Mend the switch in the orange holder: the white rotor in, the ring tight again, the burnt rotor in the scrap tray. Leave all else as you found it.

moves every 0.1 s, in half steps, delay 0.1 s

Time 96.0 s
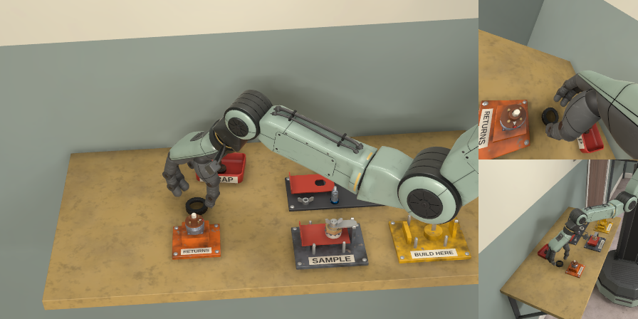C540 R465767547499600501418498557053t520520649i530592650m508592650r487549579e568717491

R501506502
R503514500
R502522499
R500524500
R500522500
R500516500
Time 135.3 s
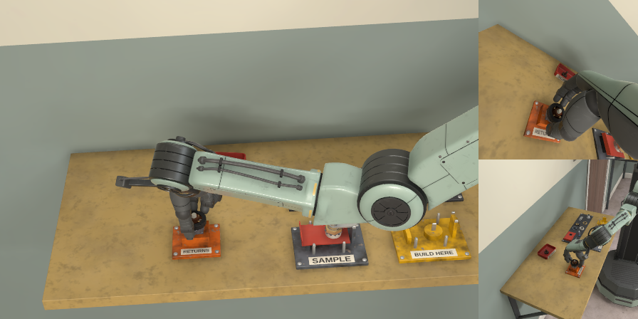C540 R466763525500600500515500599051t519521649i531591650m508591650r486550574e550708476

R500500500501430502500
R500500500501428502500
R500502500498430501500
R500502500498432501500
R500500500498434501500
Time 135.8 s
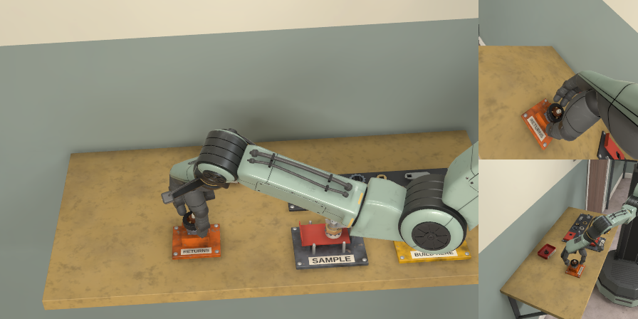C540 R466763525501600500451500587051t519521649i531591650m508591650r487549579e566720476

R500500500498436501500
R500500500498436501500
R500502500498438501500
R500500500498438501500
R500500500498438501500
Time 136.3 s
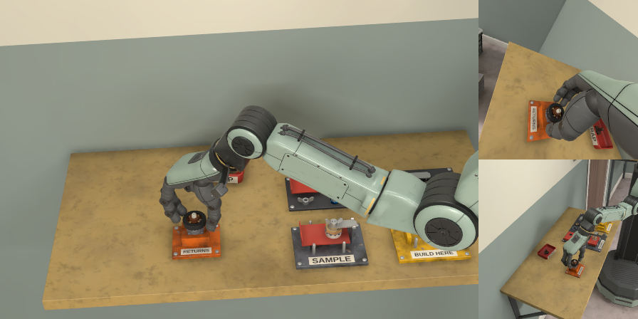C540 R466763525500600501410500543051t519521649i531591650m508591650r487549579e573723482

R498500501498436501500
R500502500497436500500
R500500500497434500500
R500500500499432498500
R500500500499430498500
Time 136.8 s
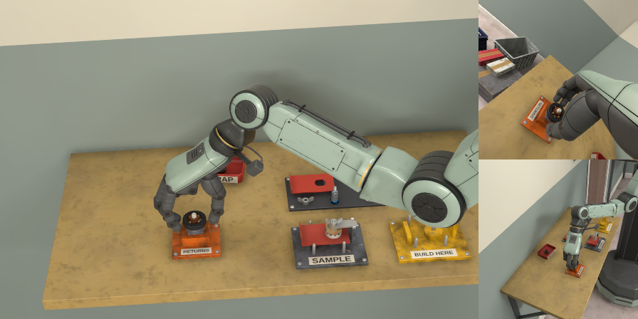C540 R466763525500600501401500483051t519521649i531591650m508591650r487549579e569718491

R500500500497430500500
R501498502497438500500
R500498500499446498500
R500498500500450500500
R499498498500466500500
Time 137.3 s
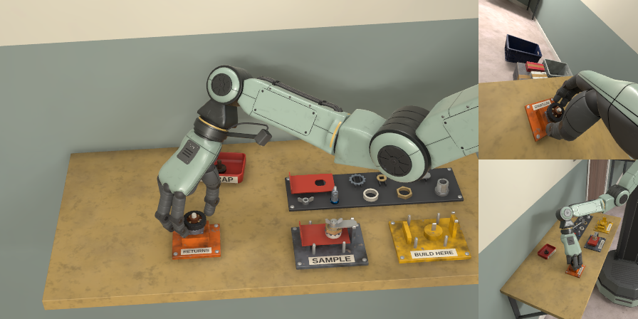C540 R466763525500600500429500430051t519521649i531591650m508591650r487549579e556703503

R500498500499486498500
hold
hold
R500500500500502500500t500502500i500499500m500499500
Rt500505500i500496500m500496500
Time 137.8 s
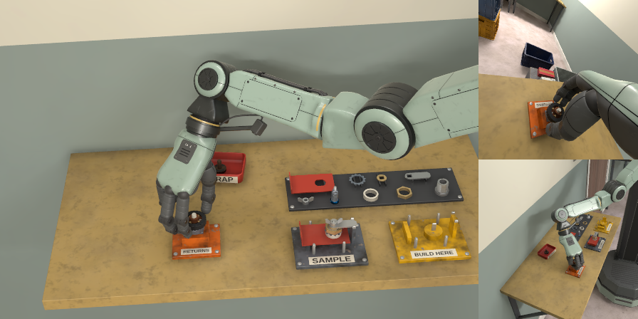C540 R466763525500600500441500420051t519521649i531591650m508591650r487549579e552696506

R500500500500502500500t500508500i500492500m500492500
R500500500500508500500t500510500i500490500m500490500
R502500499500526500500t500501500i500499500m500499500
R502500499500544500500t501505498i499500499m500500499r500500499
R502500499500552500500t502510497i499498499m500498498r500500496
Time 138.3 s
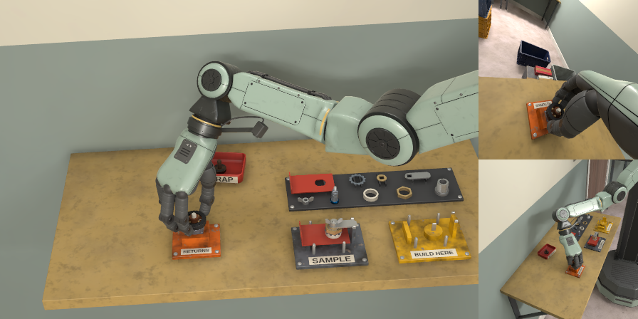C540 R466763525500600500433500426039t519526649i531584650m508584650r487549579e554700504

R500500500500558500500t502512497i499495499m500495498
R499500498501566502500r500500496
R499500498501572502500t501511499i499493499m500494499r500500497
R499500498500570500500r500500497
R499500498500568500500t501511498r500501497
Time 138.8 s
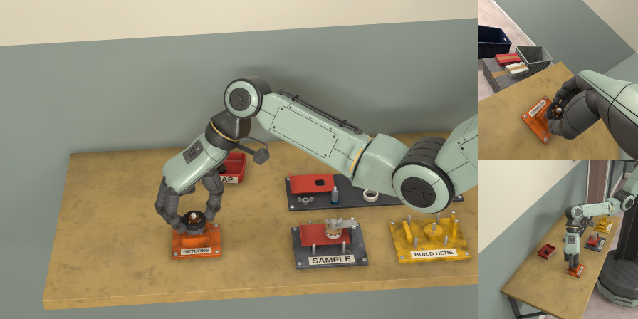C540 R467763525500600500403500475037t519528648i531585650m508585649r487549574e567716493

R500502500502566499500r500501497
R500502500502564499500
R500500500503562500500t502512498r500501497
R500500500503562500500
R498502501500562500500
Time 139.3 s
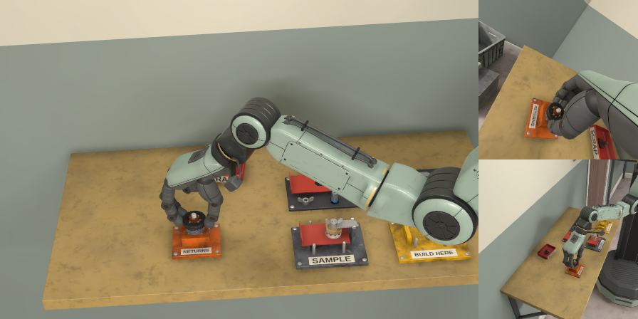C540 R467763525500600500407500536037t519528648i531584650m508584650r487550570e573722483

R497502500500562500500r500501498
R499500498502564499500
R498502501502568499500
R498502501499570498500
R500500500499572498500
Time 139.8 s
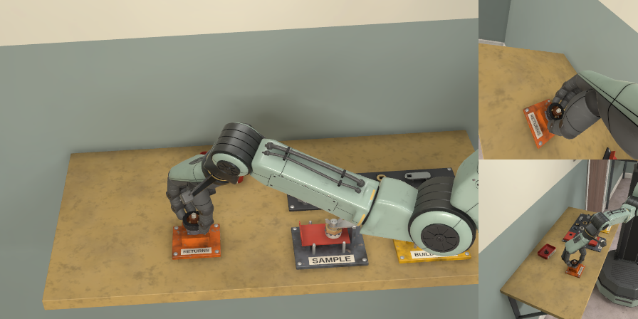C540 R466763525499600500445500583037t519527649i531583650m508583650r486551567e568721477

R498502501500572497500
R498502501500572497500
R500502500500574497500
R500502500499566498500
R498502501499554498500
